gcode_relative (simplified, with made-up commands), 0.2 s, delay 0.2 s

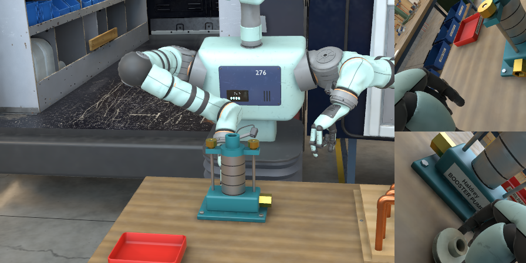R 389 -32 16, 0 0 -100, 100 0 0, 31, tips 12 10 105, 12 70 106, 5 36 62. L 503 218 170, 0 0 -100, -77 64 0, 25, tips 13 -13 105, 13 -65 105, 6 -37 62. Base. Camera 1831 192 673, -93 -19 -32, -19 98 -4

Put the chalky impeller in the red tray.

T1 G91 G1 X0.0 Y0.0 Z0.0 A0.0 B0.0 C0.0 S11.9
T1 M100 (thumb) 1.3 10.1 -2.2
T1 M100 (index) 1.2 -9.4 -2.3
T1 M100 (middle) 0.0 -0.1 -1.4
